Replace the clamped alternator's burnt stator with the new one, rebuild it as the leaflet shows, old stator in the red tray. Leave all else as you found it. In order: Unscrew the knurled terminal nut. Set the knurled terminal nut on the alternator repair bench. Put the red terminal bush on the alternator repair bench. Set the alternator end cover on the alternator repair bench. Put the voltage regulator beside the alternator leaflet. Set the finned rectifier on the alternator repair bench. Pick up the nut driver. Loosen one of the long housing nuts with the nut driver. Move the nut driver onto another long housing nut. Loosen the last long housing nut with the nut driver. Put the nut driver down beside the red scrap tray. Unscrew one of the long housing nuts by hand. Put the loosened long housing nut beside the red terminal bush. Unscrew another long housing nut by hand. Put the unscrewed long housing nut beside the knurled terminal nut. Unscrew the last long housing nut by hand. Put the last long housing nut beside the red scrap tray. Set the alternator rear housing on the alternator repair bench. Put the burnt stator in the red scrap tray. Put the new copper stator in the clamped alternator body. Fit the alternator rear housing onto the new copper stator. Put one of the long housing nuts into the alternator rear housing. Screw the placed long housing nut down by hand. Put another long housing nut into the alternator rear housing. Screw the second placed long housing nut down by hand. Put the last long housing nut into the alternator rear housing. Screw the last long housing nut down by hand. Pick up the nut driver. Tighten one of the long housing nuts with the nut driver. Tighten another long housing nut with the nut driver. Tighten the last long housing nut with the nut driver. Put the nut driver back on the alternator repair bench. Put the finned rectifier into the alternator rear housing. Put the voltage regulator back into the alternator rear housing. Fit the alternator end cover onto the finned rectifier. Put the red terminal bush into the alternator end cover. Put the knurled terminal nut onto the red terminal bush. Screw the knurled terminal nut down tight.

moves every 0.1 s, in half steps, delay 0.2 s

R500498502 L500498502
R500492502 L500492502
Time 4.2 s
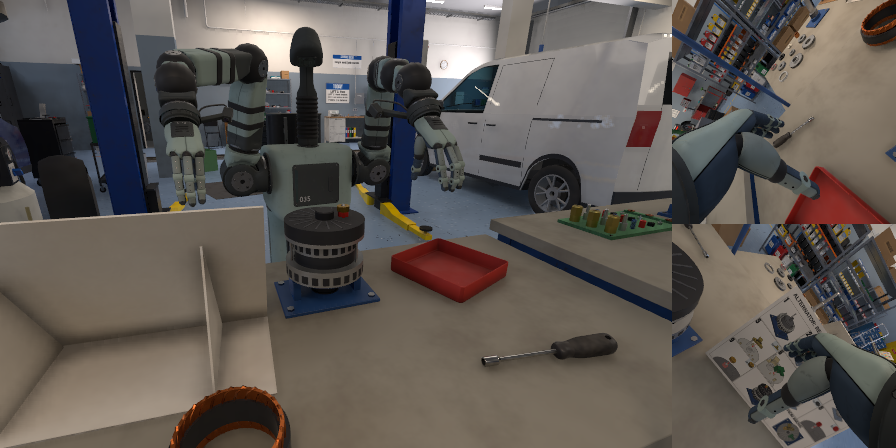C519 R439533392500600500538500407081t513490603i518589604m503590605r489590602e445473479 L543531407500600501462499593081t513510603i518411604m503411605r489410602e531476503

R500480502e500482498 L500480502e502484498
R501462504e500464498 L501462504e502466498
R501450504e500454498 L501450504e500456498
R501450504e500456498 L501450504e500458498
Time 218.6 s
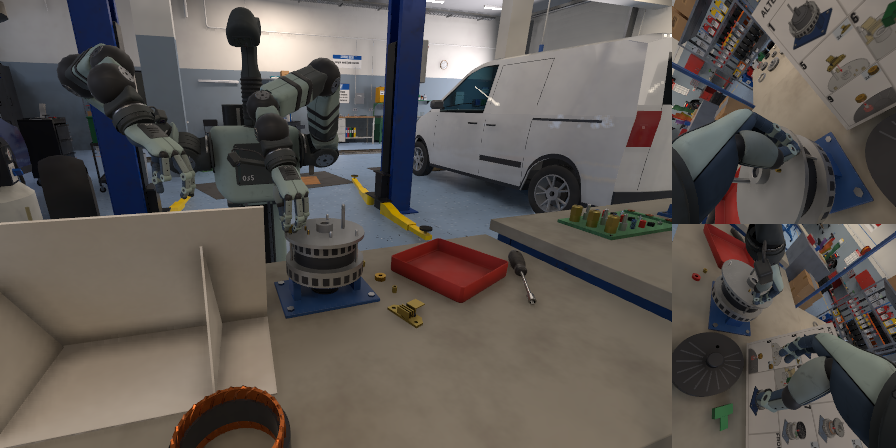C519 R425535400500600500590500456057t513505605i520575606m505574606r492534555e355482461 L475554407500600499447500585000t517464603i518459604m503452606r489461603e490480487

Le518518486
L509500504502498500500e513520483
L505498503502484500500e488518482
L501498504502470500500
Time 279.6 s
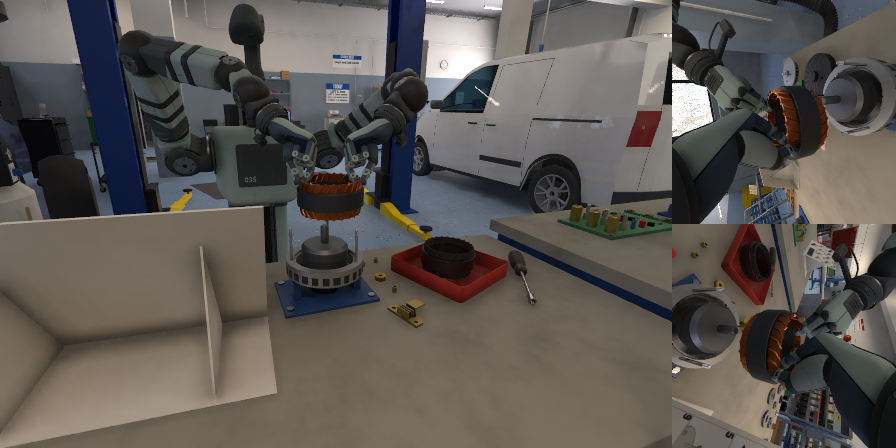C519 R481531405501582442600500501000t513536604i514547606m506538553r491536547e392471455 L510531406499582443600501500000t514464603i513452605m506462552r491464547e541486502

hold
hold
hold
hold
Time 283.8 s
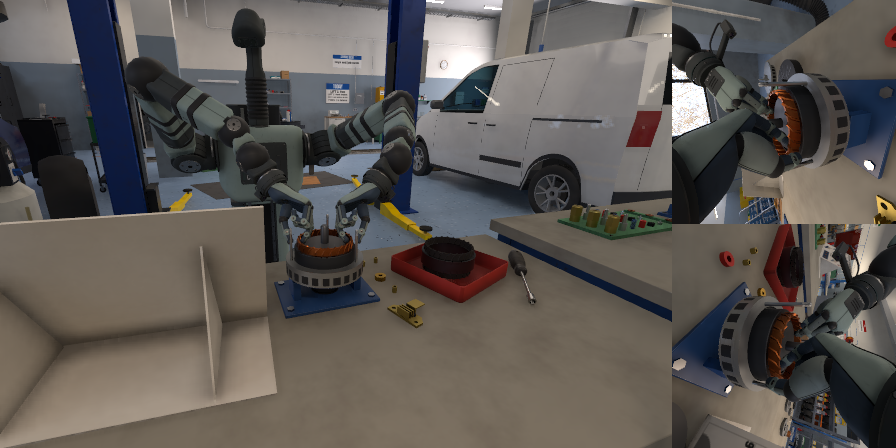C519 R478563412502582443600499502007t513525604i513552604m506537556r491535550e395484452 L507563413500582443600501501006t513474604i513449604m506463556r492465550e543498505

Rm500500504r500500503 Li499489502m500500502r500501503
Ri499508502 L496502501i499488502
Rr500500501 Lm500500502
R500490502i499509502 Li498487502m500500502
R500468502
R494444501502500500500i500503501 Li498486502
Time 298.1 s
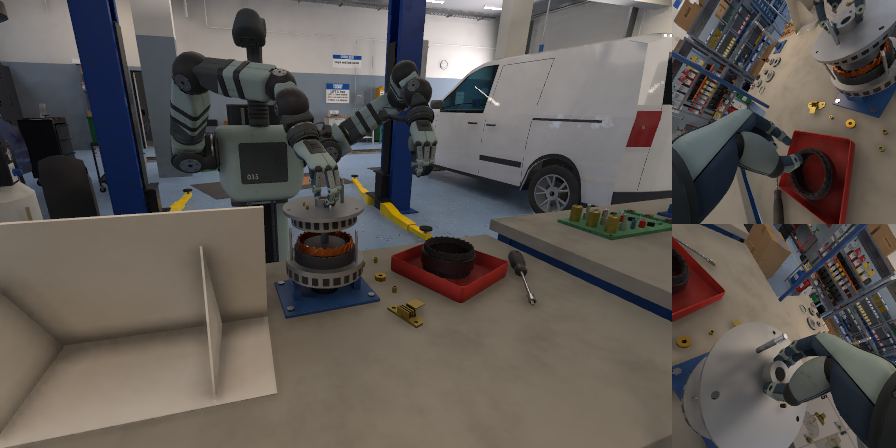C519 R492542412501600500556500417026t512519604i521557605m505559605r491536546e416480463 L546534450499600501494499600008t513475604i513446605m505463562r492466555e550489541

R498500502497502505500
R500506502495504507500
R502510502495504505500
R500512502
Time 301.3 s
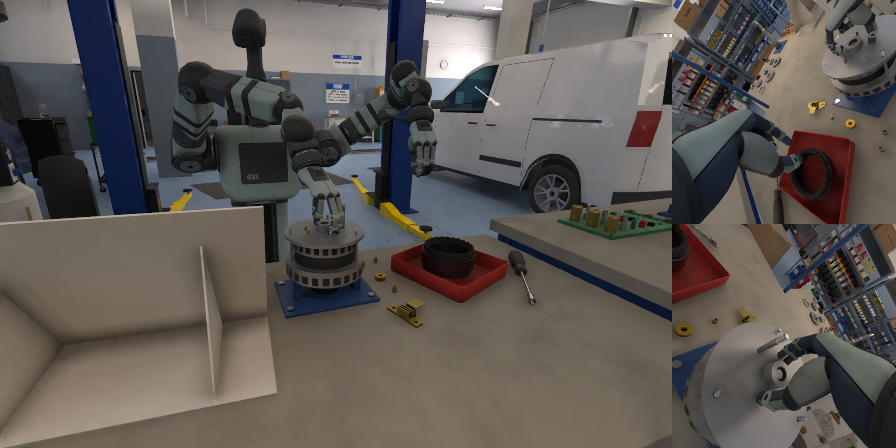C519 R493555412497600497555499416051t512506604i520570605m505570605r492534551e419485460 L546534450499600501494499600008t513475604i513446605m505463562r492466555e550489541

Rt500505500
Rt500504500
Rm499501500
Rt500506500i500497500m499497500
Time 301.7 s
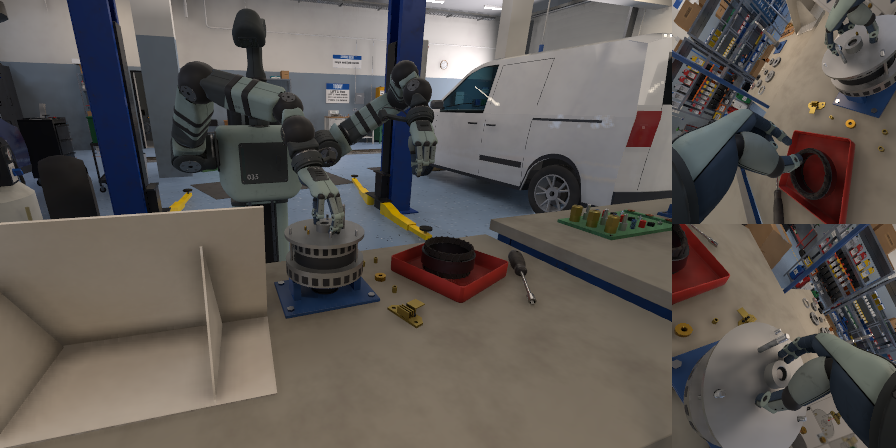C519 R493555413497600497555499416054t513506604i520572605m506573605r492534555e419485460 L546534450499600501494499600008t513475604i513446605m505463562r492466555e550489541

Rt500501500i500501500m499500500 Lt500501500i500499500
Ri500501500 Lt500508502i500490502m499499508r500501504
Rt500498500 Lt500520502i501478502m498488530r499499521
Rm499501501 Lt500529500i504471499m498469540r498477542
Lt500527497i504476497m499452532r498454542
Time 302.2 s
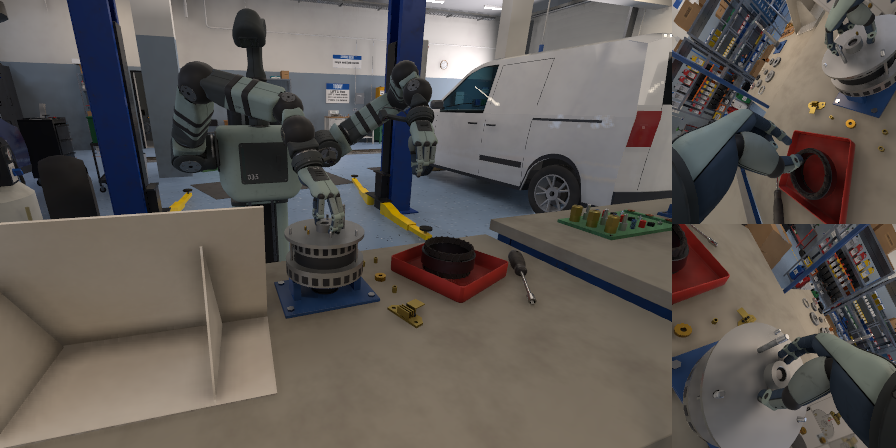C519 R493555412497600497555499416051t513508604i520572605m506571605r492534555e419485460 L546534450499600501494499600011t513477605i513443606m505463564r492467556e550489541

Rm499501501 Lm500463514r499446523
Li502493498m500477501r500468505
Lm500489499r500483498
hold
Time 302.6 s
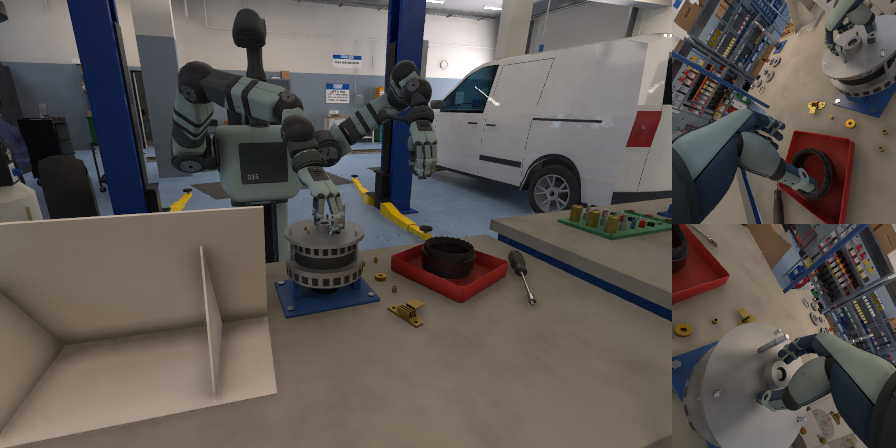C519 R493555412497600497555499416053t513507604i520572605m505572606r492534555e419485460 L546534450499600501494499600077t513507604i517413605m503421606r489427604e550489541

R496488499500500500500m499502500 L492508502500496500500t500497501i500506501m500506500r500502499
R492464500500498500500 L484524503500488500500t500493501i500510501m500512500r500509500e511516496
R481450496498490498500 L474544503500480500500t500490501i500512501m500512500r500511500e514522491
R462456495497476496500m500500499 L464560505500470500500t500489500i500510500m500510500r500511500e509516486
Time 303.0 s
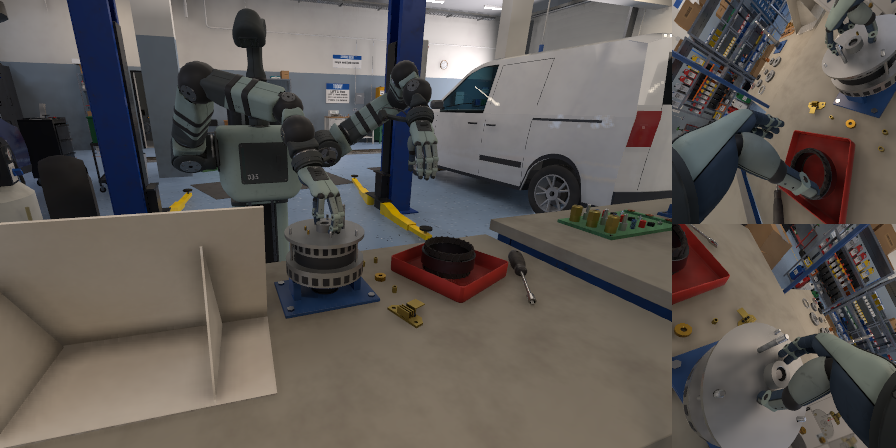C519 R493555412497600497555499416053t513507604i520572605m505572606r492534555e419485461 L546534450499600500494500600081t512510603i518411604m503411605r490411602e550489541

R445470491497466495500m501499500 L458570505500464500500t500489500i500510500m500510500r500511500
R436478489497462495500 L456576503500464500500t500489500i500511500m500511500r500511500
R438482486495460495500 L456580505500464500500t500489500i500511500m500511500r500511500
R440484488497460495500 L456580507500462500500t500489500i500511500m500511500r500511500
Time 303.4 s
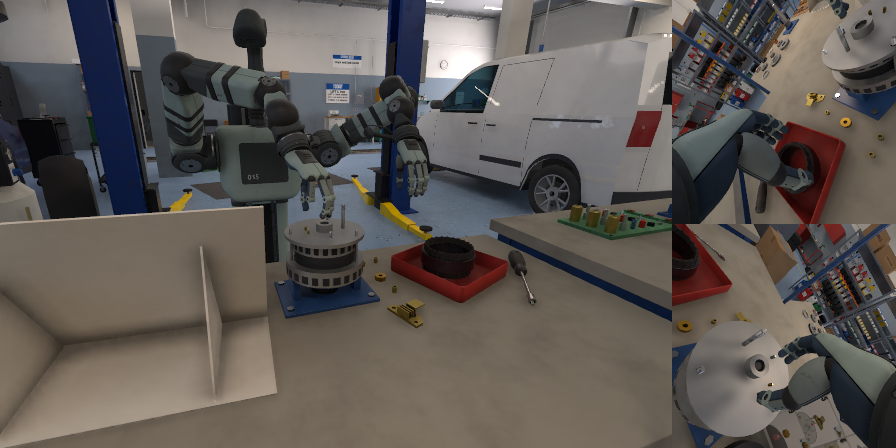C519 R486546411500600495567496426053t513507604i520572605m505573605r492534555e407480459 L540547450499600500474499596057t512497605i518427605m503428605r490426602e552492539

R440484488496460493500 L458578506500462500500t500489500i500511500m500511500r500511500
R440482488498460492500 L458578506500462500500t500490500i500505500m500505500r500505500
R438484486499460494500 L458578506500462500500t500498500i500503500r500505500
R438484486499462494500 L460574504500464500500t501489497i500508498m500504499
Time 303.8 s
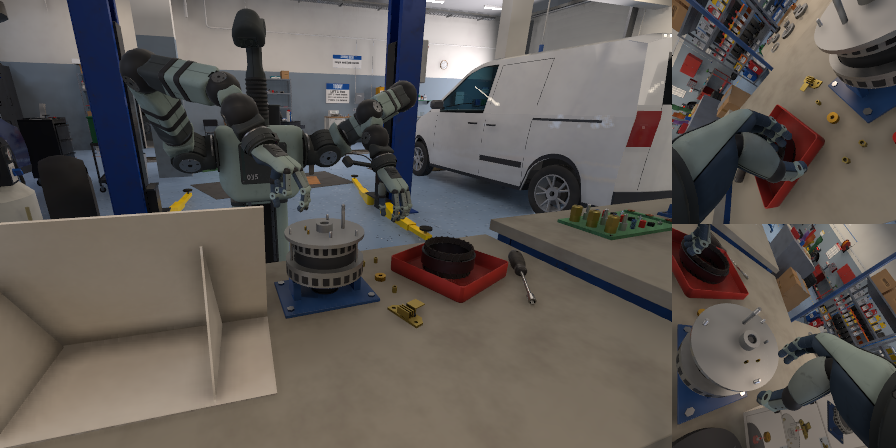C519 R474543408506600493585491448053t513507604i520572605m506572606r492534555e389480456 L531564451500600500449500586030t512484605i518441606m503442605r490440602e548489527

R440484488499462494500 L466562505500470500500t500499500i500502500m500502500r500502500
R440484488501460494500 L475546505500476500500t500498500i500501500m500501500
R440484488501460494500 L485526505500484500500t501485495i499508497m500504498
R442484487500462492500 L492510502t500501500i500499500m500499500
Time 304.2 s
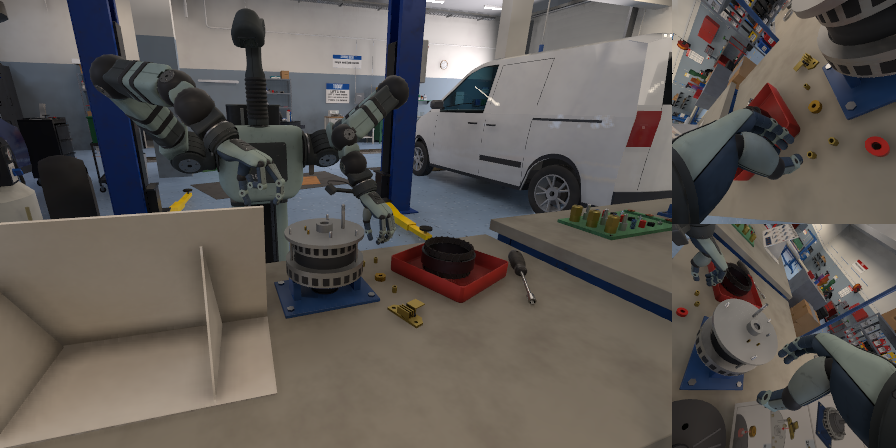C519 R462540405512599494596487474053t513507604i520572605m506572606r492534555e375483454 L523579452500600501430500571016t513475603i518447605m503446605r490445602e537488507

R445484489501462494500 Lt500503501m500499501
R447484490503464495500 L500498502
R455488491503468495500
R466490493501476496500
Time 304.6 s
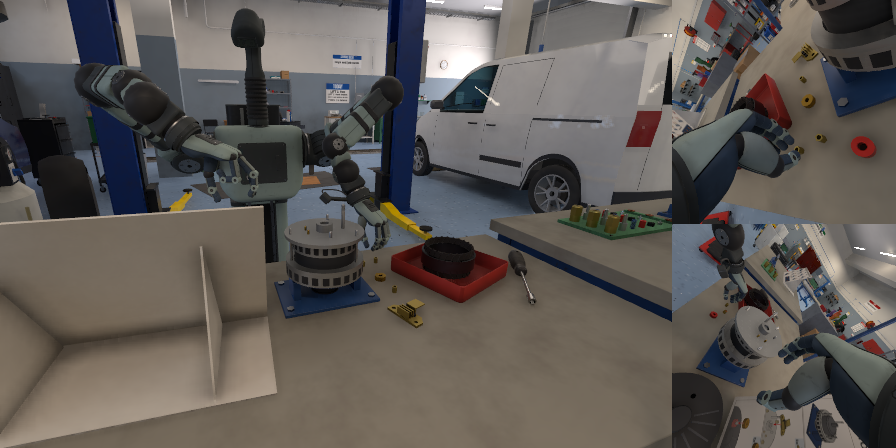C519 R450537402519598499598481502053t513507604i520572605m506572606r492534555e367488453 L521583452500600501425500566014t513473603i517447605m503446605r490445602e534489502

R477494497500486498500
hold
R498498502
hold
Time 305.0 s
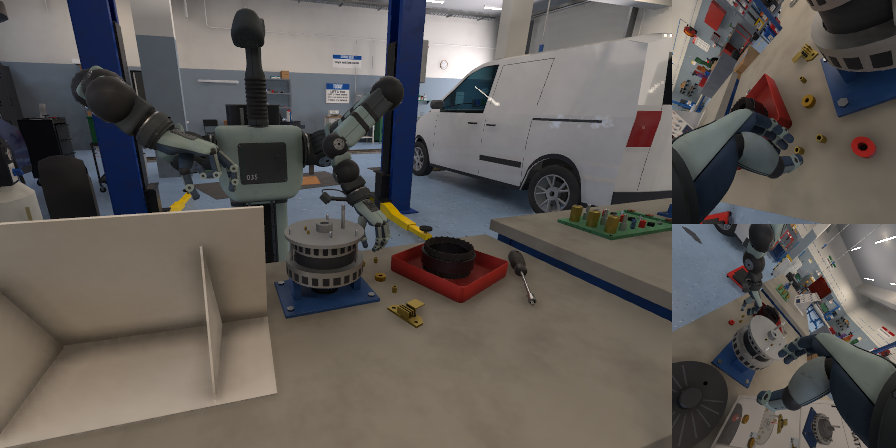C519 R442535401521598504596479520053t513507604i520572605m506572606r492534555e366490451 L521583452500600501425500566018t513476604i518445605m503445606r490445602e534489502

hold
hold
hold
R503498504 L504500501
hold
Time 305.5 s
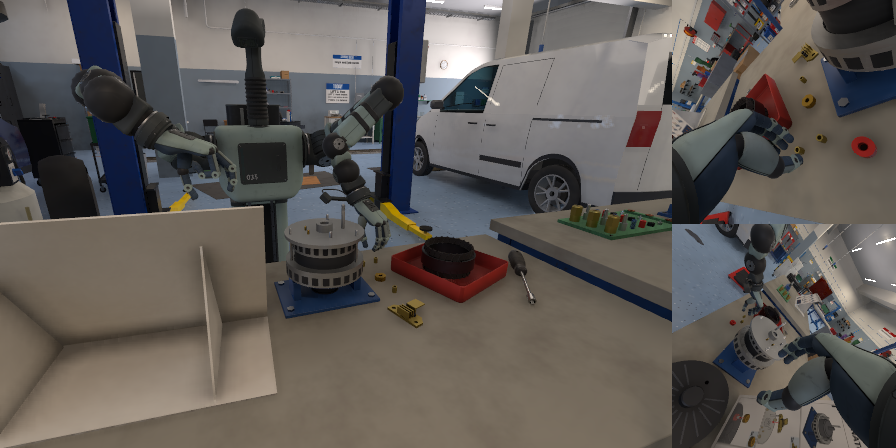C519 R442535401521598504596479520053t513507604i520572605m506572606r492534555e366490451 L521583452500600501425500566018t513476604i518445605m503445606r490445602e534489502

R503500504
hold
hold
L500502502498508500500
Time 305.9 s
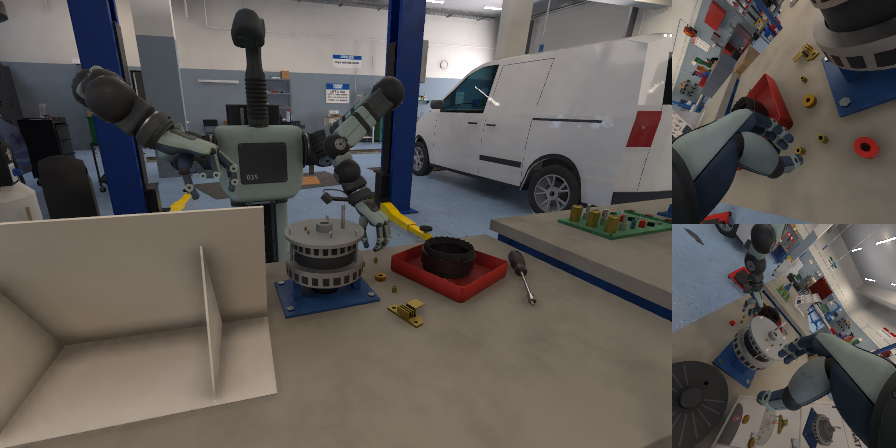C519 R442535401521598504596479520053t513507604i520572605m506572606r492534555e367490451 L522583452500600501425500566018t513476604i518445605m503445606r490445602e534489502

L502504502498516500500
L506506501500524500500
L508506500500530500500
L506508501500534500500
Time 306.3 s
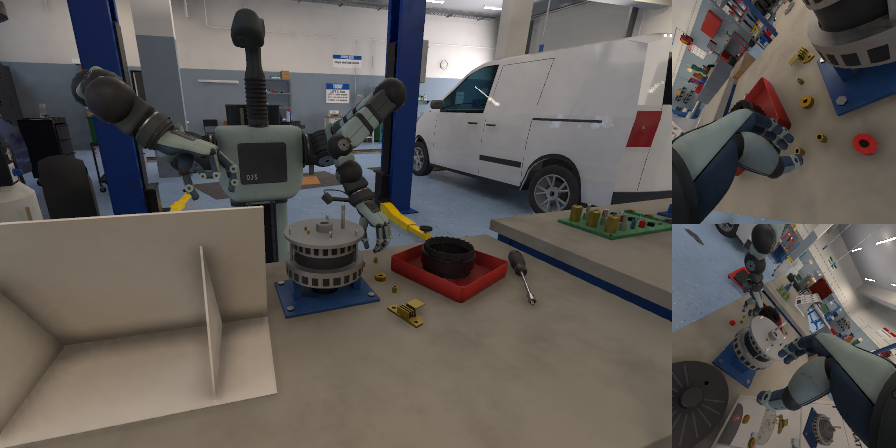C519 R442535401521598504596479520053t513507604i520572605m506572606r492534555e367490451 L522584452500600500430500571018t513476604i518445605m503445606r490445602e536490504

L507510503500534500500
L506510501498534500500
L506510501498532500500
L506512501500524500500
